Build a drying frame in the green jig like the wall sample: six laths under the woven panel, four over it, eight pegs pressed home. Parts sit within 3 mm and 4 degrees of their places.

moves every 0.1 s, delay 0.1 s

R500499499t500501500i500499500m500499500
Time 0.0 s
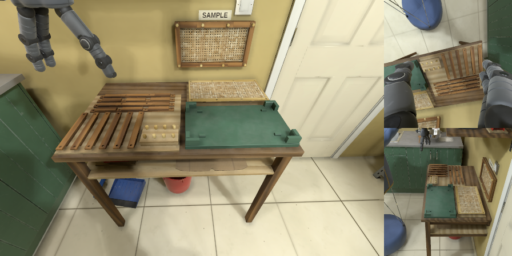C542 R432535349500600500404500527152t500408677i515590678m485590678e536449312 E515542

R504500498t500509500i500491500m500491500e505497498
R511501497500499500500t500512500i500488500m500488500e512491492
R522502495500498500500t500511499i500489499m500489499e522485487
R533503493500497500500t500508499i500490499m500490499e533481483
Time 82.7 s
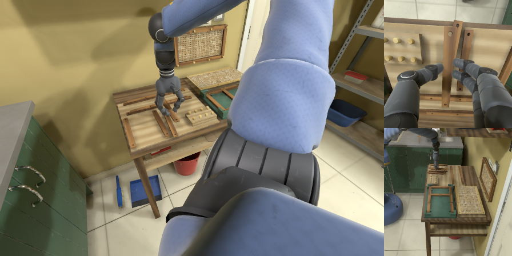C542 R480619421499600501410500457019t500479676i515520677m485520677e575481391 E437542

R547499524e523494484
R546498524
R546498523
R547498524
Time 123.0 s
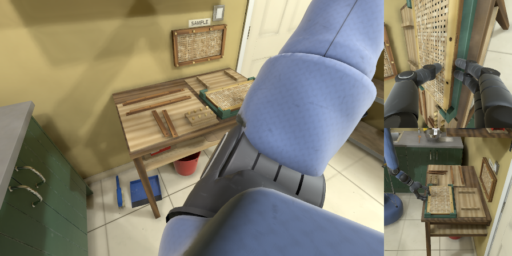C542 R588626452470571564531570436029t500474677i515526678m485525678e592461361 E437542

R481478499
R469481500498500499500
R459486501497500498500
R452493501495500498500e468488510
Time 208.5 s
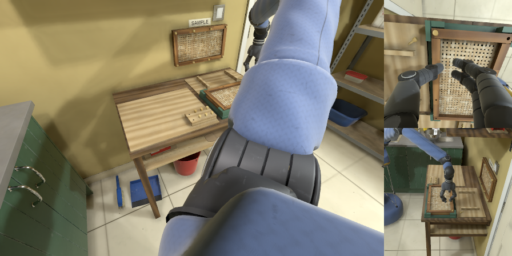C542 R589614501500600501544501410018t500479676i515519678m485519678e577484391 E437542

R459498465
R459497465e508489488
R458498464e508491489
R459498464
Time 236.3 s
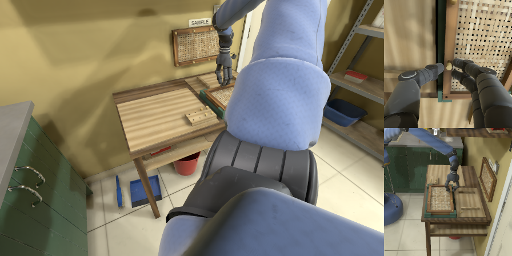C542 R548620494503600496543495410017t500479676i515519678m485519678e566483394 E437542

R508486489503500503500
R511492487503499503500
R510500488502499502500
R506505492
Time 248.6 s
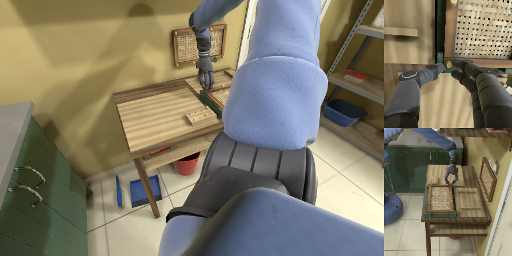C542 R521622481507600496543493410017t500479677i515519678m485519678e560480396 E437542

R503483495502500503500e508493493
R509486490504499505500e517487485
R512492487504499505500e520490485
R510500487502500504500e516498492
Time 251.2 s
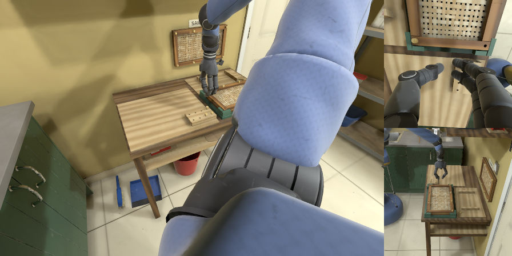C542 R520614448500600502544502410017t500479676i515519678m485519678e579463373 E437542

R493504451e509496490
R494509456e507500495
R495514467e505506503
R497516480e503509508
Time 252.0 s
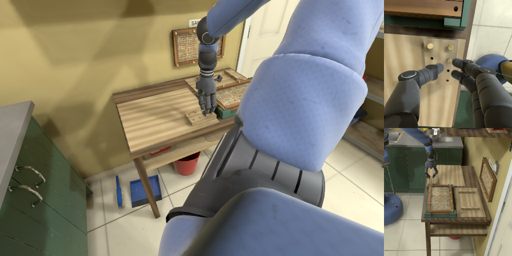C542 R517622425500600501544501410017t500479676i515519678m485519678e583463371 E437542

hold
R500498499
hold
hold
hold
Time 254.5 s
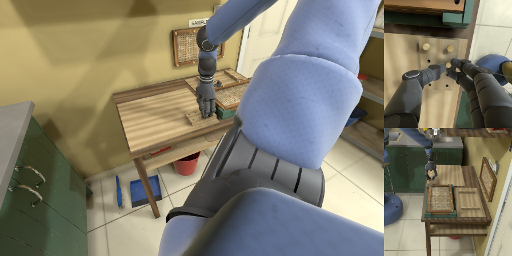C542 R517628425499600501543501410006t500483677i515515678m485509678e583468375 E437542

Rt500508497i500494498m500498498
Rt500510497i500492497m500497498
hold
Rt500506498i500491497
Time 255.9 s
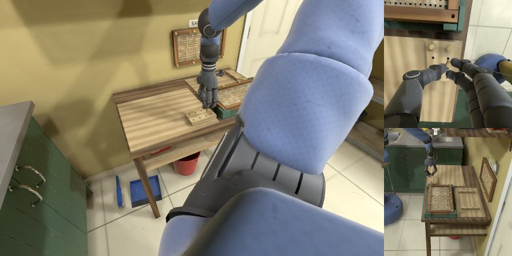C542 R519614426500600501543501410000t500487676i515515679m485505676e584460367 E437542

R536487516497500497500
R540494518497500497500
R538498517e496499502
R529502512499500498500e497501505
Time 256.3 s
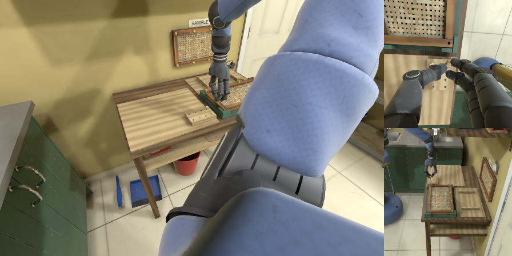C542 R534609433504600497543495410000t500487676i515515679m485505676e584456363 E437542

R519506507
R510509503
R505508501
R502505499
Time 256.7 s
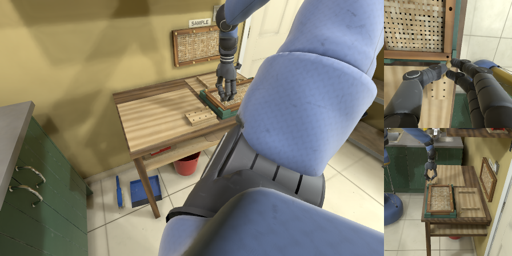C542 R542613436505600496543494410000t500487676i515515679m485505676e584457364 E437542

R500502499
hold
hold
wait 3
R501500498501500500500
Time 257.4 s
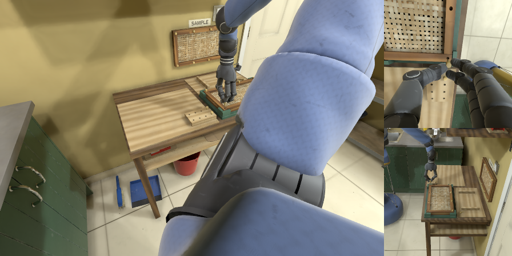C542 R542614436505600496543494410000t500487676i515515679m485505676e584458365 E437542

R502502498502500501500t500505498i500489495
R502504498
R502505499
R501505499
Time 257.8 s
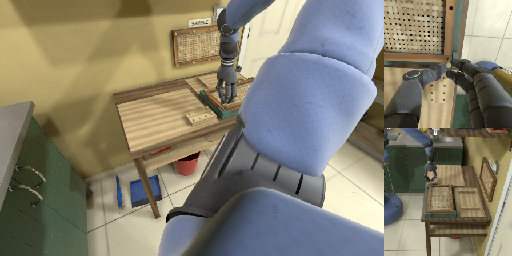C542 R542616436504600498543496410001t500487676i515514678m485505676e585459365 E437542

R500504499
R500504498
R500504498
R500505499
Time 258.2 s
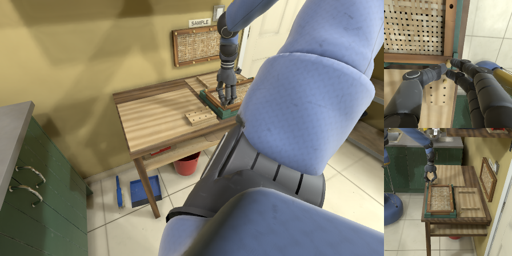C542 R542619436505600498543496410001t500487676i515514678m485505676e586460366 E437542

R500506499
R500505499
R500504499
R500503499i500491497
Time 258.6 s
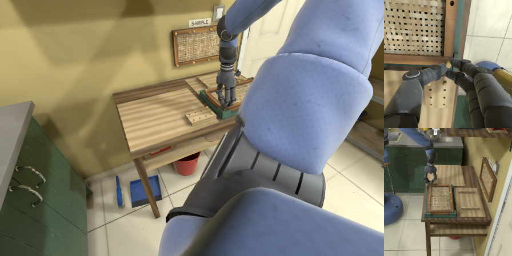C542 R542621436505600498543496410000t500487676i515514678m485505676e586462368 E437542

hold
hold
R501499498
hold
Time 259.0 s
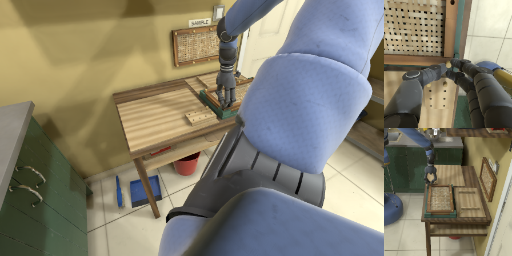C542 R542622436505600498543496410001t500487676i515514678m485505676e586462368 E437542

hold
R500499499t500504499i500492497
Rt500501500i500497499
R500498499t500499500i500501500m500501500
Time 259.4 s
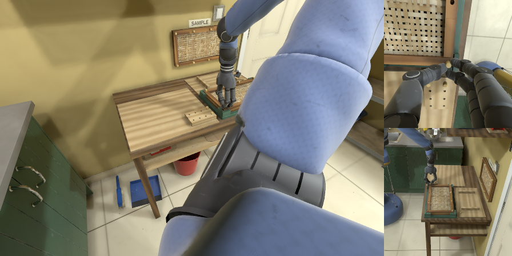C542 R542622436505600498543496410001t500486677i515514678m485505676e586462368 E437542

Rt500498500i500502500m500503500
Rt500497500i500503500m500504500
Rt500496500i500504500m500505501
Rt500495500i500504500m500509501
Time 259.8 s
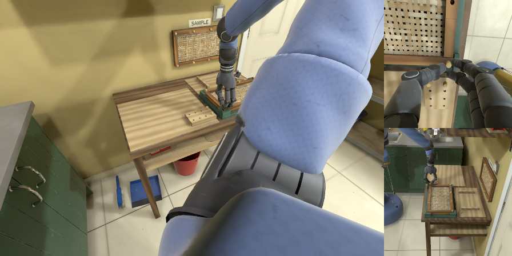C542 R542622436505600498543496410008t500483677i515518679m485509676e586462368 E437542

Rt500497500i500502500m500509502
Rm500507501
hold
Ri500499499
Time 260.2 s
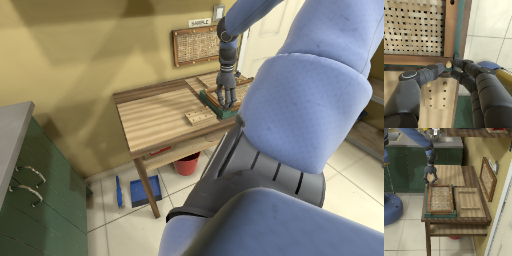C542 R542622436504600498543496410016t500480677i515519678m485518678e586462368 E437542

Rm500501500
R500497499
R501491498501500501500
R502485497
R506485493502500503500
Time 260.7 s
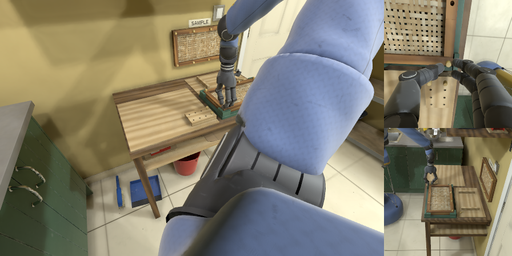C542 R542619436504600499543497410016t500480677i515519678m485519678e587460365 E437542

R509490489503499504500
R511497488502499503500
R509502490501500502500
R504506494
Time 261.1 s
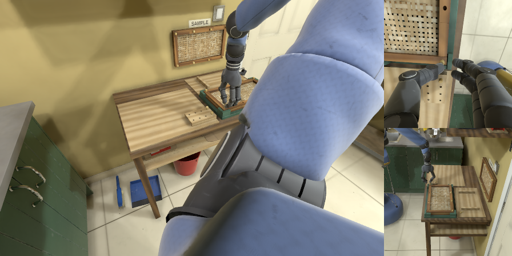C542 R546618433500600501544502410016t500480677i515519678m485519678e592459360 E437542

R501507498
R500509499
R500511499t500498501
R501512499
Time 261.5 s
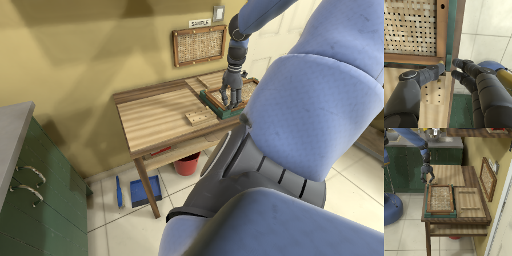C542 R546620432498600503544503410014t500482675i515519678m485519678e594460359 E437542

R501511499t500496502
R501507499
hold
Rt500495503
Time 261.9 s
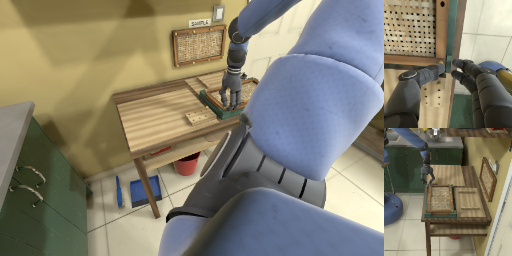C542 R546622433498600503544503410014t500482675i515519678m485519678e594461361 E437542

Rt500495503
Rt500494503
R501504498t500494503
R501500498t500493503
R498495499t500493503
R492487502t500494503
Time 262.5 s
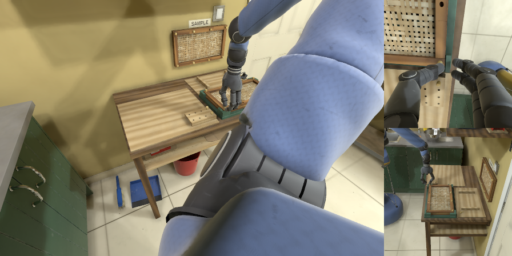C542 R546621432498600502544503410019t500477678i515519678m485519678e594461360 E437542

R485482504t500499501
R475482505t500503498
R467488508t500504498
R462495510
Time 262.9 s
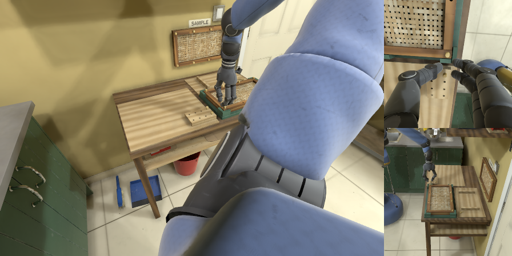C542 R536615435499600502544502410018t500478677i515519678m485519678e589459363 E437542

R462501511499500500500
R467507509
R474512507
R483514503
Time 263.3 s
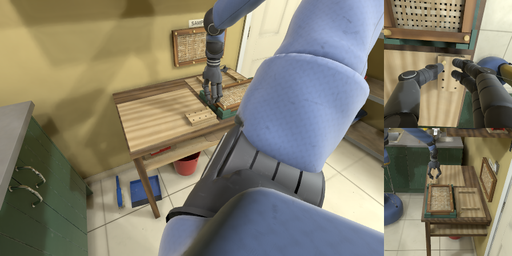C542 R523617439499600501544501410017t500479677i515519678m485519678e584463370 E437542

R491512501
R497507500
R500503499
hold
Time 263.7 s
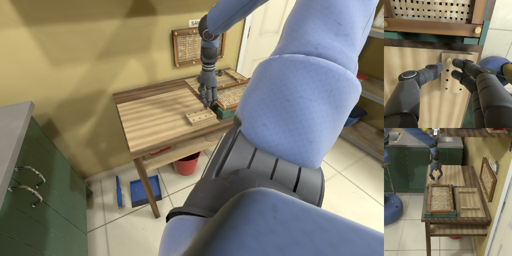C542 R519622440499600501544501410017t500479677i515519678m485519678e582467376 E437542

R500499499
hold
hold
hold
R500502498e496503505
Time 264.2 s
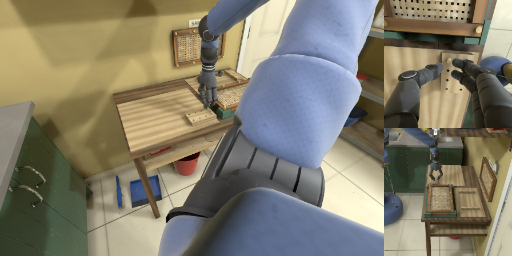C542 R519622440499600501544501410017t500479677i515519678m485519678e582468376 E437542

R500506498
R501509499
R500510500
R500509499
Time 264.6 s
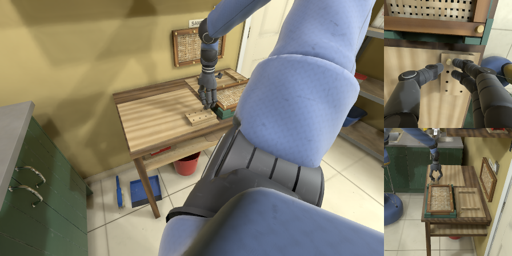C542 R519626440499600501544501410017t500479677i515519678m485519678e581470378 E437542

R500506499
hold
hold
hold
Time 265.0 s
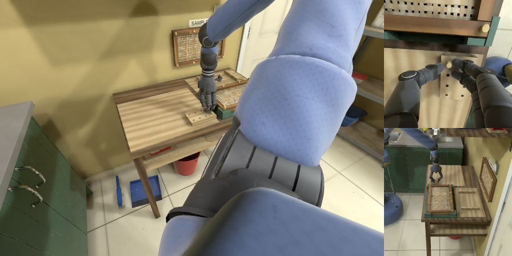C542 R519628440499600501544501410017t500479677i515519678m485519678e581471379 E437542

Rt500506499i500496500m500496500
hold
Rt500505500i500496500m500496500
Rt500504500i500496500m500496500
Rt500499500i500501500m500496500
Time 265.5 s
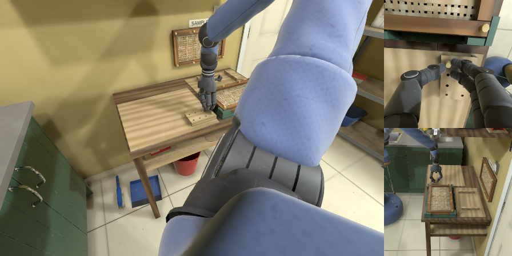C542 R519628440499600501544501410008t500484677i515515678m485515678e581471379 E437542

Ri500501500m500496500
Rm500495500
hold
Rt500501500i500499500m500500499
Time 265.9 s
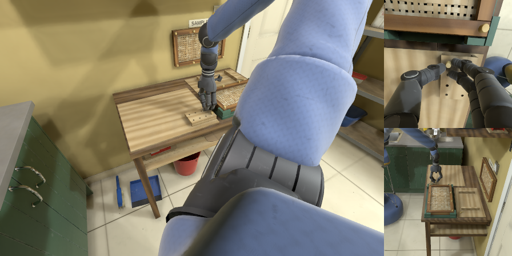C542 R519628440499600501544501410007t500483676i515516678m485510678e581471379 E437542

Rt500505499i500496499m500499499
Rt500505500i500495500m500498500
Rt500499500i500499500m500501501
Rt500501499i500497499m500499500
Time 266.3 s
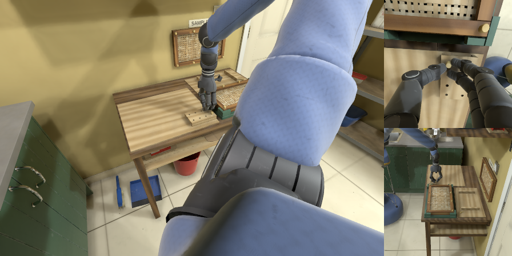C542 R519628440499600501544501410004t500486676i515515678m485508677e581471379 E437542

Rt500505497i500495497m500498498
Rt500507497i500494497m500496498
hold
Ri500493498
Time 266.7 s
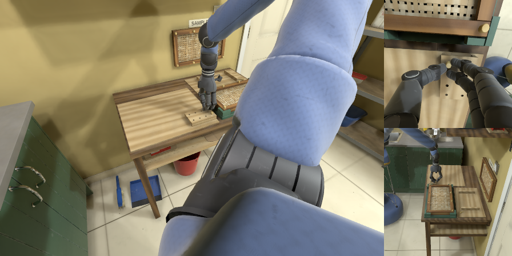C542 R519628440499600501544501410001t500487675i515515678m485506676e581471379 E437542

hold
hold
R500493498
R500486498
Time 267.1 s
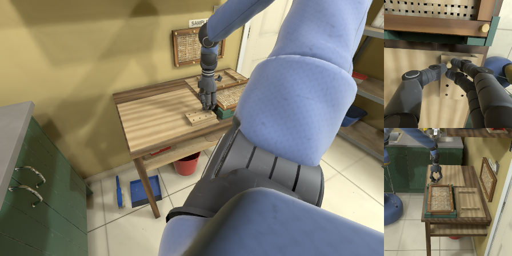C542 R519628440499600501544501410001t500487675i515515678m485505676e581470379 E437542

R501474499
R503466500
R509465500500501499500
R518470502
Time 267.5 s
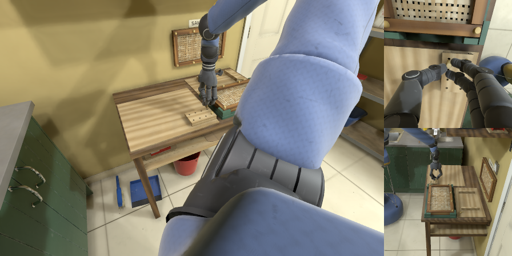C542 R520617440499600501544502410000t500487675i515515678m485505676e582463372 E437542

R529479505499500499500
R539488507498499499500
R547494509498500498500
R550496509499500497500
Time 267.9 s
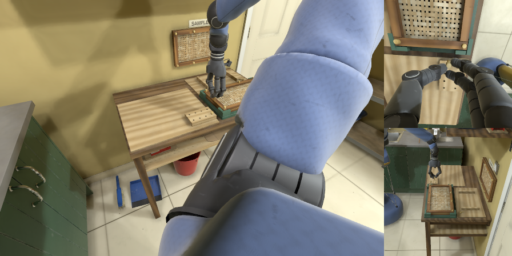C542 R534610443501600499544499410000t500487675i515515678m485505676e585459366 E437542

R551496508499500497500
R551496509499500497500
R548498508499500498500
R544500507499500498500
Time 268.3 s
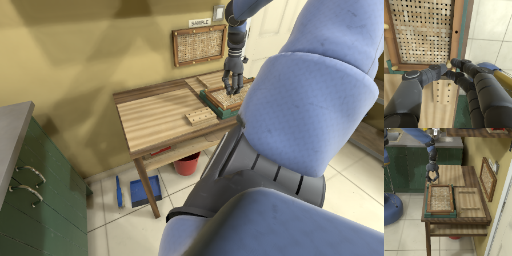C542 R556609447504600497544496410000t500487675i515515678m485505676e587457362 E437542

R534504506t500504499i500492497
R522507504
R511509501
R505508499
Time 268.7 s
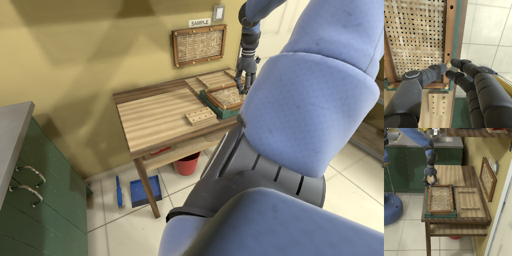C542 R569612450505600497543495410000t500487676i515515678m485505676e588459363 E437542

R502505499
R500502499
hold
R500499499
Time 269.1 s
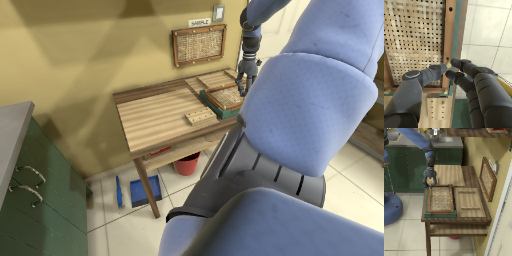C542 R570614450505600497543495410000t500487676i515515678m485505676e588460364 E437542

hold
hold
hold
R501500499501500502500
R501502499502500504500
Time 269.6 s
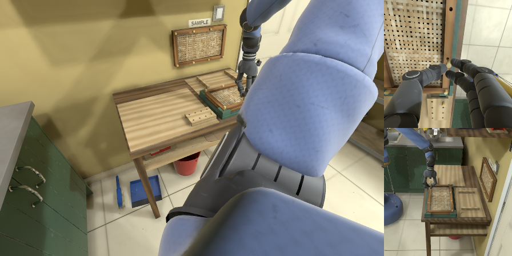C542 R570615450505600497543495410000t500487676i515515678m485505676e589460363 E437542

R502504498
R502505498501500502500
R500505499
R500505499
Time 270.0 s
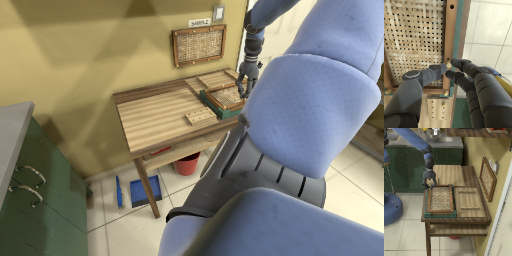C542 R570617450501600499544499410000t500487676i515515678m485505676e593462363 E437542

R500504499
R500504499
R500505499i500491496m500499500
R500506499
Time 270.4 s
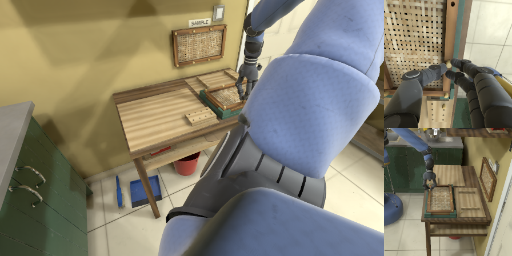C542 R570620450501600499544499410000t500487676i515515678m485504676e593464364 E437542

R500505499
R500504498
R500503498
R500502499
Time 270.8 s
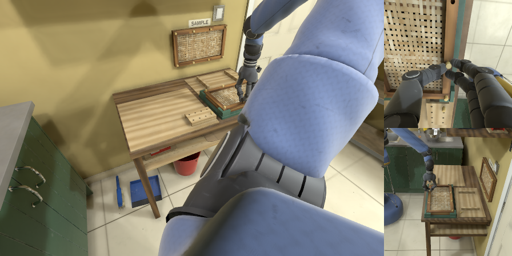C542 R570622450501600499544499410000t500486676i515514677m485504676e593465365 E437542

hold
hold
hold
Rt500503499i500496499
Rt500501500i500499500
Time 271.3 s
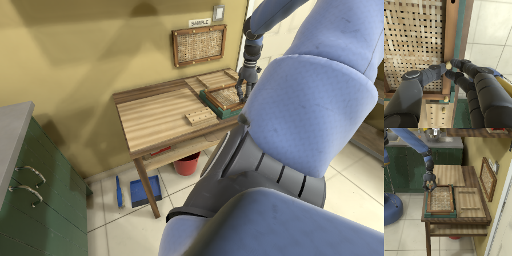C542 R570623450501600499544499410000t500486676i515514677m485504676e593465365 E437542

R500498499t500498500i500501500m500502500
Rt500497500i500503500m500503500
Rt500496499i500504499m500505500
Rt500495500i500505500m500510501
